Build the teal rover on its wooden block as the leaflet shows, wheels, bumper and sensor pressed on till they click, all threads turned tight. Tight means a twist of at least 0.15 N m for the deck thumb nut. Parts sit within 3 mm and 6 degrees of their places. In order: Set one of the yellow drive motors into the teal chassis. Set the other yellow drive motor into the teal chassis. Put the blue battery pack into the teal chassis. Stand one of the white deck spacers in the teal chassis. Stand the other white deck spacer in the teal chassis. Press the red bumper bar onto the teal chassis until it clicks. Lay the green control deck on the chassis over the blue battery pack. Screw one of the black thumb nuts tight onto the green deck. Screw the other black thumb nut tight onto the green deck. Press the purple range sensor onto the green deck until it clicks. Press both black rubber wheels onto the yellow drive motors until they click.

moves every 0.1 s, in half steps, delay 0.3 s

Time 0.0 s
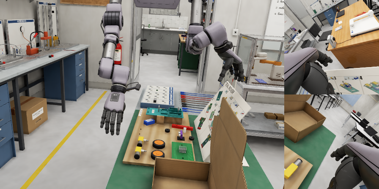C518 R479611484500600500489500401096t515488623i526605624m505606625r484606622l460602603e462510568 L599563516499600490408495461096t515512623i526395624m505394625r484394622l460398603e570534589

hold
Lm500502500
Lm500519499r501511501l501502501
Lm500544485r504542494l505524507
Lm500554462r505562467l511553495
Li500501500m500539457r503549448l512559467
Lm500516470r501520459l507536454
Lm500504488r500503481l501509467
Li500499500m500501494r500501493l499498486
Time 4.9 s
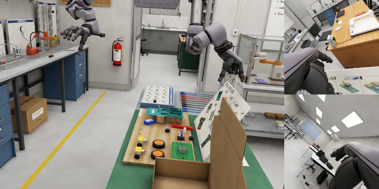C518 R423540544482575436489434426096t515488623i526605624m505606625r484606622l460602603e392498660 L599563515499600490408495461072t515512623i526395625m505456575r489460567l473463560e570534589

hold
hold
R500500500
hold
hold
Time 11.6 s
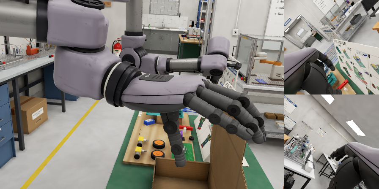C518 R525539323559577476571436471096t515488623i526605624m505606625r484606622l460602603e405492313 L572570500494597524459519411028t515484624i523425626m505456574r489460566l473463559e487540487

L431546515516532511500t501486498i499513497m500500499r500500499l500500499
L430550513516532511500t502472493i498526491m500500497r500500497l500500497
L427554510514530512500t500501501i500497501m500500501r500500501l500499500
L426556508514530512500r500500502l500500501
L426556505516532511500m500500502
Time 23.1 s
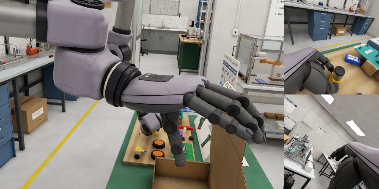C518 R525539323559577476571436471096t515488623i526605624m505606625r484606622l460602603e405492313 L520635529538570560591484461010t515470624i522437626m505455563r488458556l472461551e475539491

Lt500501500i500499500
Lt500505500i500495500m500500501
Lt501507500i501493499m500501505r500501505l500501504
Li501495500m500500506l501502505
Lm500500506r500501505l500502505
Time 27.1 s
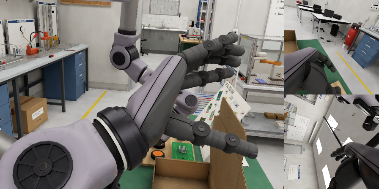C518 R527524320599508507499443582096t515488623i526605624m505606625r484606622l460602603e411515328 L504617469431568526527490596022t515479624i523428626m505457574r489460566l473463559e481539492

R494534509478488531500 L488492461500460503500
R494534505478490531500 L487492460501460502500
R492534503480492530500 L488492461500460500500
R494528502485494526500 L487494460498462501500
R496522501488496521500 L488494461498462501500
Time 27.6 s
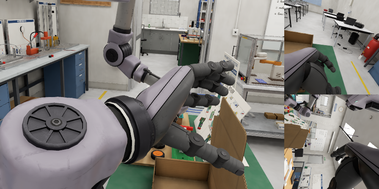C518 R526534322593535513502461592096t515488623i526605624m505606625r484606622l460602603e411508321 L501614457425566501492490599022t515479624i523428626m505457574r489460566l473463559e473537497

R497512500492496513500 L487492460501462502500
L486492461501462502500
L486492461498462501500
L486492461498462501500
L486492461501462502500
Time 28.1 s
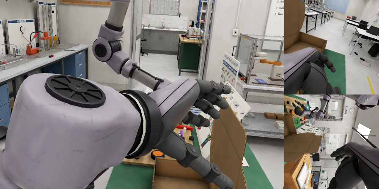C518 R525539322586550512504470595096t515488623i526605624m505606625r484606622l460602603e412504317 L498612446428565476460489591022t515479624i523428626m505457574r489460566l473463559e461533499

R500500500 L486492461501464502500
L488492467500470500500
L491494474500476500500
L496498485500486500500
hold
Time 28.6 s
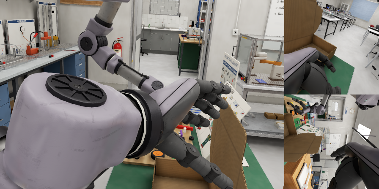C518 R524539323586550512504470595096t515488623i526605624m505606625r484606622l460602603e412505317 L495610435439565455433488574022t515479624i523428626m505457574r489460566l473463559e449528494

hold
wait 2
B500505502
B501513505
B502523509
B502533512
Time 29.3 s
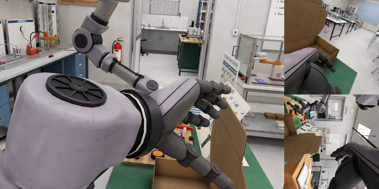C518 R525539323586550512504470595096t515488623i526605624m505606625r484606622l460602603e412505318 L495610433441565451429488569022t515479624i523428626m505457574r489460566l473463559e446527493

B502542515
B503550518
B503557522
B504563524
B504567525
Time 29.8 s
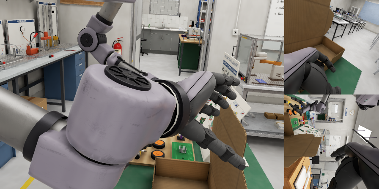C518 R535539340585550516500470595096t515488623i526605624m505606625r484606622l460602603e425505332 L501610449443565449426488567022t515479624i523428626m505457574r489460566l473463559e451527509

B504569526
B503570527
B503570527
B504570526
B504566525
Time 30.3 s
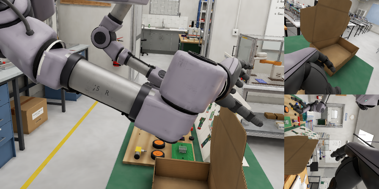C518 R558539378583550523491470595096t515488623i526605624m505606625r484606622l460602603e449505361 L514610484448565444421488560022t515479624i523428626m505457574r489460566l473463559e458527539

B503562524
B503555521
B503549518
B503541515
B502531512
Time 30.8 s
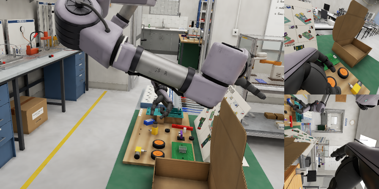C518 R576539419581550531483470594096t515488623i526605624m505606625r484606622l460602603e469505391 L523610520454565439415488552022t515479624i523428626m505457574r489460566l473463559e462527569

B501521508
B501510504
hold
hold
hold
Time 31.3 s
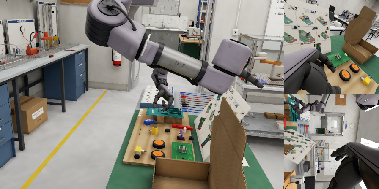C518 R584539440579550534478470593096t515488623i526605624m505606625r484606622l460602603e477505405 L526610539456565437413488548022t515479624i523428626m505457574r489460566l473463559e463527583

hold
hold
L500502500
L498518501
L498536501
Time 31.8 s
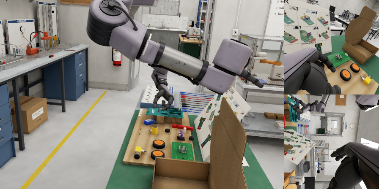C518 R584539439579550535478470593096t515488623i526605624m505606625r484606622l460602603e477505405 L526610538456565437413488548022t515479624i523428626m505457574r489460566l473463559e464527582

L500556503500498500500
L500568503
L498562504
L498548504
L498526501
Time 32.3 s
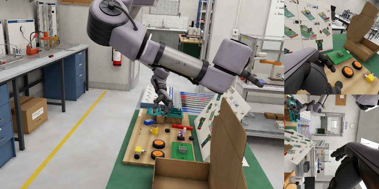C518 R584539439579550534478470593096t515488623i526605624m505606625r484606622l460602603e477505405 L526620538457564437413488548022t515479624i523428626m505457574r489460566l473463559e470531584

L500510500
hold
hold
L496508491500494500500
L492518483498490501500
L490526480498492501500
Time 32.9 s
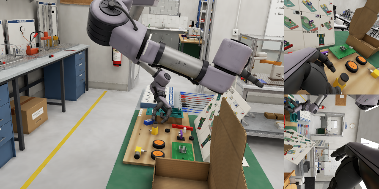C518 R584539439579550535478470593096t515488623i526605624m505606625r484606622l460602603e477505405 L526627539457564437413488548022t515479624i523428626m505457574r489460566l473463559e474533585

L494528485500496500500
L495526486
L496520491
hold
hold
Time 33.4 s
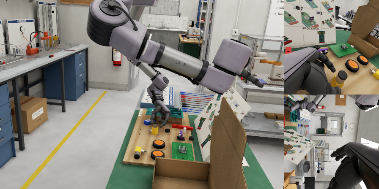C518 R584539439579550534478470593096t515488623i526605624m505606625r484606622l460602603e477505405 L524633535460564434410488543022t515479624i523428626m505457574r489460566l473463559e477534582

L500500500
Lt500498501i500504500
Lt500496501i500506500
Lt500495500i500506500
Lt500494500i500506500
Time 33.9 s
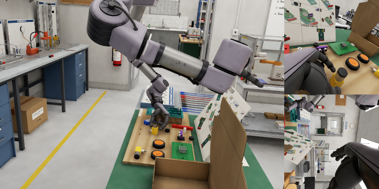C518 R584539439579550535478470593096t515488623i526605624m505606625r484606622l460602603e477505405 L523634534460564434410488543021t515479624i523429626m505457574r489460566l473463559e478534582

Lt500495500i500506500
Lt500495500i500506500
Lt500498499i500504499
Lt500492498i499508497m500500499r500500499l500500499
Lt501487496i499513495m500500497r500500497l500500497
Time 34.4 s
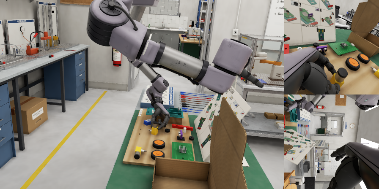C518 R584539439579550535478470593096t515488623i526605624m505606625r484606622l460602603e477505405 L524634534460564434410488543011t515473625i522437626m505457574r489460566l473463559e478534582

Lt502484496i499514495
Li499514495m500500497r500500497l500500498
Lm500500497r500500497l500500498
Lm500500497r500500497l500500498
Lm500500497r500500497l500500498
hold
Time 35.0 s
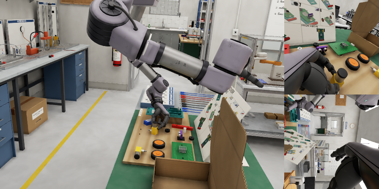C518 R584539439579550535478470593096t515488623i526605624m505606625r484606622l460602603e477505405 L523634534460564434410488543009t514472624i522439626m505457570r489460562l473463556e478534582

L502490503m500500497r500499497l500499498
L506472511
L509450518504502495500m500500497l500499498
L515428526508508487500m500499498r500499499l500499499
L519420528513514480500
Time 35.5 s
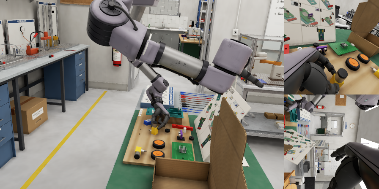C518 R584539439579550535478470593096t515488623i526605624m505606625r484606622l460602603e477505405 L524633535460564434410488543009t514471624i522439626m505457566r488459558l473462553e476534582

L520428530515518476500
L520438527515520474500t504485496m500499499r500499499l500499499
L519446528517522472500
L518456527517522472500
L519462528517520472500
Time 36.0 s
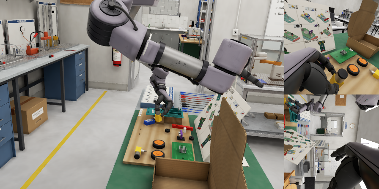C518 R584539439579550535478470593096t515488623i526605624m505606625r484606622l460602603e477505405 L528617541464574444413495550009t514471624i522439626m505456563r488458556l472461552e465528583

L517468530517520472500
L517472530517522472500
L517476530517522472500
L520478530518522471500
L517482530518520471500
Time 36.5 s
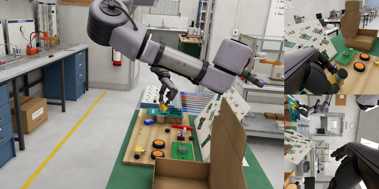C518 R584539439579550535478470593096t515488623i526605624m505606625r484606622l460602603e477505405 L533605550477591464426508567010t514471624i522439626m505455562r488457556l472460551e459523585

L516486528517520472500
L514490529517520472500
L517492530517522472500
L517496530518520471500
L518500531518520471500
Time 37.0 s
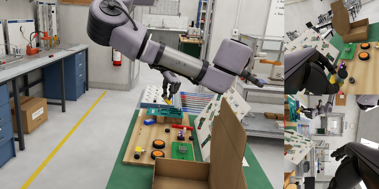C518 R584539439579550535478470593096t515488623i526605624m505606625r484606622l460602603e477505405 L539601559497598482444513582010t514471624i522439626m505455562r488457556l472460551e456522588

L514506529518520471500
L516508531517522472500
L516512531517522472500
L517516532518520471500
L516520531518520471500
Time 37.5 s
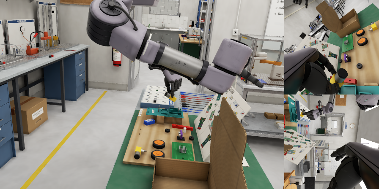C518 R584539439579550535478470593096t515488623i526605624m505606625r484606622l460602603e477505405 L544601567521598497463511592010t515471624i522439626m505455562r488457556l472460551e456520593

L516526531518520471500
L517536532518520471500
L516548531517520472500
L512554526515518476500
L509554518510512483500
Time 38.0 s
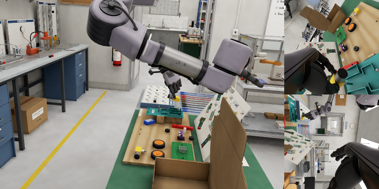C518 R584539439579550535478470593096t515488623i526605624m505606625r484606622l460602603e477505405 L549606576545589506483502599010t515472624i522439626m505455562r488457556l472460551e458521600

L504540509506506491500
L502520503
hold
L500500500
hold
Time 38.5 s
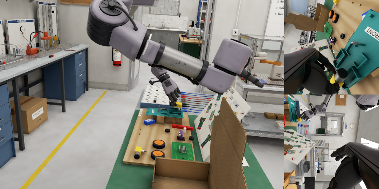C518 R584539439579550535478470593096t515488623i526605624m505606625r484606622l460602603e477505405 L553618581560580508494494600010t515472624i522439626m505455562r488457556l472460551e463524602

L500502500t505485496i499515495
L498504497
L498508497502500499500
L498512497t502484496
L500512497
L501506494
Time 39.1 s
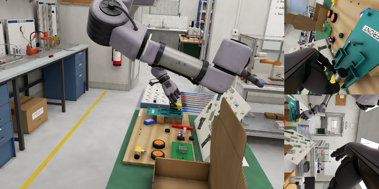C518 R584539439579550535478470593096t515488623i526605624m505606625r484606622l460602603e477505405 L552619581559580508494494600010t517472625i522439626m505455562r488457556l472460551e463524602

L500502497494500502500
L500502503482500503500
L500502510472500503500
L501502512471500504500
L503502508478500504500
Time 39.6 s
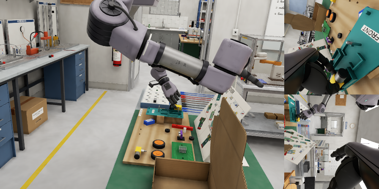C518 R584539439579550535478470593096t515488623i526605624m505606625r484606622l460602603e477505405 L552621580559580506494496600010t515472625i522439626m505455562r488457556l472460551e465525604

L508502504
L506504501495500496500
L501506502497500490500
L498508501498500487500
L496510501500500487500
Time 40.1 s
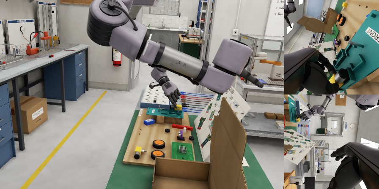C518 R584539439579550535478470593096t515488623i526605624m505606625r484606622l460602603e477505405 L553621581557582493494513599010t514471625i522439626m505455562r488457556l472460551e471525613

L498508501500500490500
L500504500
L498504501
L498506501
L500510500
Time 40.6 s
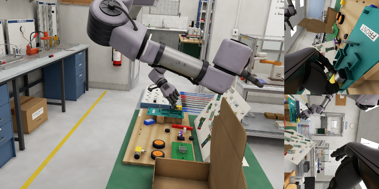C518 R584539439579550535478470593096t515488623i526605624m505606625r484606622l460602603e477505405 L553622581565575492495515599010t515471625i522438626m505455562r488457556l472460551e471525614

L500512500
L499508498
hold
Lt505485495
hold
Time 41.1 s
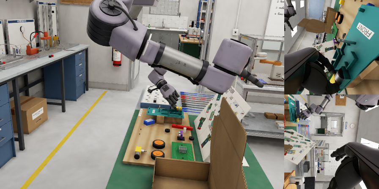C518 R584539439579550535478470593096t515488623i526605624m505606625r484606622l460602603e477505405 L553624582565575492495515599010t515471625i522439626m505455562r488457556l472460551e473526614

hold
Lt502492498i499508497
Lt500500501i500499500
hold
L500502500t501500500i500499500
L500502500t501500499i500499500
Lt501501499i500499500
Lt501505500i500495500m500500501r500500501
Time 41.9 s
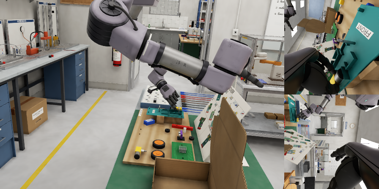C518 R584539439579550535478470593096t515488623i526605624m505606625r484606622l460602603e477505405 L553624581565575492495515599012t514473625i522437626m505455562r488457556l472460551e473526614

Lt501509500i501490500m500501505r500502505l500501504
Lt502509500m500501506r500503506l501503505
Lt501504500i501496500m500500506r500502506l501502506
Lt500499500m500500506r500500505l500501505
Lt500497500m500501505r500500504
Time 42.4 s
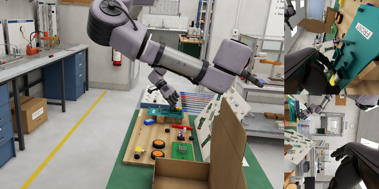C518 R584539439579550535478470593096t515488623i526605624m505606625r484606622l460602603e477505405 L552624581565575492495515599020t514478624i522431626m505455564r488458557l472460552e473526614

Lm500501504l500500502
hold
hold
L491478502
L488454504500502500500
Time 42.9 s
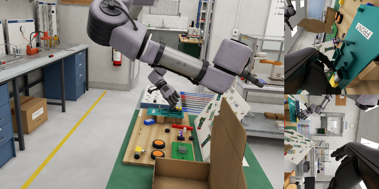C518 R584539439579550535478470593096t515488623i526605624m505606625r484606622l460602603e477505405 L553624581565575492495515599023t515480624i523427626m505457574r489460565l473463559e473526614

L504432509498506497500
L531420512495510494500
L551412514494512492500
L556412515493514490500
L559412515493514490500
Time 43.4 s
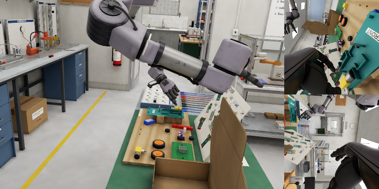C518 R584539439579550535478470593096t515488623i526605624m505606625r484606622l460602603e477505405 L554611583566574488499517599023t515480624i523427626m505457574r489460566l473463559e469519621

L560412517493514490500
L559414515493514490500
L562414516492514489500
L562412516492514489500
L563410517492514489500
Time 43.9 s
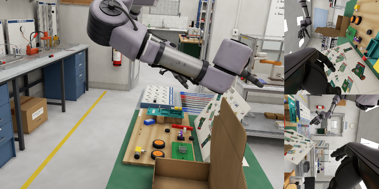C518 R584539439579550535478470593096t515488623i526605624m505606625r484606622l460602603e477505405 L567590586569569477511522597023t515480624i523427626m505457574r489460566l473463559e477512638

L562410516493514490500
L563410517493516490500
L563410517492516489500
L563412517492514489500
L562416516493514490500
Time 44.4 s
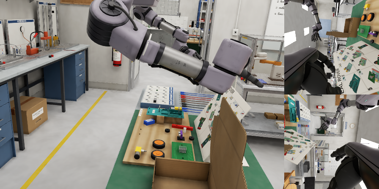C518 R584539439579550535478470593096t515488623i526605624m505606625r484606622l460602603e477505405 L584565590570560462527527592023t515480624i523427626m505457574r489460566l473463559e502492660

L559418515493514490500
L551432514493510490500
L538448511494508492500
L522470506
hold
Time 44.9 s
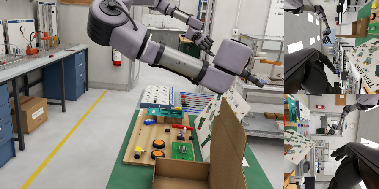C518 R584539439579550535478470593096t515488623i526605624m505606625r484606622l460602603e477505405 L599543593569552450541529586023t515480624i523427626m505457574r489460566l473463559e516479665

hold
hold
hold
hold
Rm500493500r500499500
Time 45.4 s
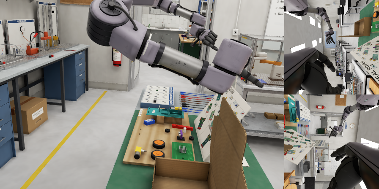C518 R584539439579550535478470593096t515488623i526605624m505606625r484606622l460602603e477505405 L602539594569550448543530585023t515480624i523427626m505457574r489460566l473463559e518478665

Rm500467494r502480501l502492504
Rm500445473r504448487l508464505
Ri500499500m500451457r505439457l512440485
Rm500474462r502461448l510449457
Rr500488462l504476456
Rm500498493l500496475
Rm500500495r500500495l500501491
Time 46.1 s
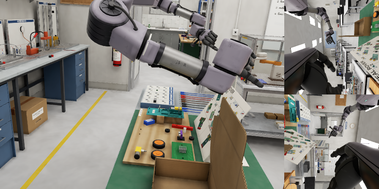C518 R584539439579550535478470593073t515488623i526604625m505547590r489544592l471549598e477505405 L602539594569550448543530585023t515480624i523427626m505457574r489460566l473463559e518478665

R497500502t500501500i499494501m500500496l500501496
R484500515504504505500t500505501i499491501
R466500528507510512500t500508501i499489501
R447500543512516519500t500510501i499490500
R437502550514518522500t500510500i499490500
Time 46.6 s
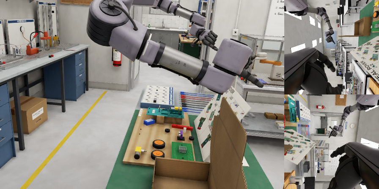C518 R584539440579550534479470593068t515489623i525600625m505544575r489540566l473538560e475503404 L602539594569550448543530585023t515480624i523427626m505457574r489460566l473463559e518478665

R433510551518520524500t500510500i499490500
R433518548519522526500t500510500i499489500
R437524543516522525500t500511500i499489500
R443526538516520525500t500511500i500495500
R444528535518520524500t500510500i500495500
